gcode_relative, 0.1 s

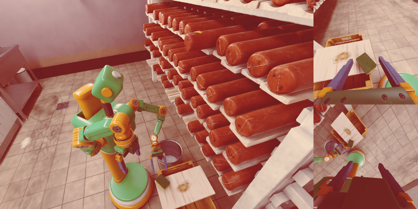R 336 -182 1038, 0 0 -100, 0 -100 0, 80. L 321 47 566, 48 -57 -66, -78 -63 -2, 80. Camera 626 -418 1617, -41 66 -63, 88 48 -7

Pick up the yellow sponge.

T2 G91 G1 X0.4 Y-1.3 Z-10.9 A-0.5 B-0.1 C6.7 S80.0
